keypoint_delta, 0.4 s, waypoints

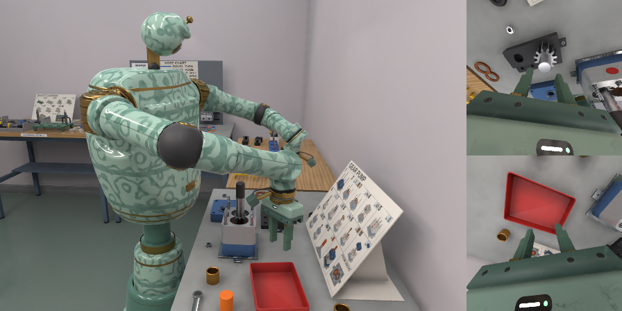R 127 468 782, 0 100 0, -58 0 82, 42. L 179 464 1161, -17 98 13, -57 0 -82, 44. Base. Camera 621, 0 28 96, 100 0 0

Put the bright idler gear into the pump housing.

L499545500503501500503500500
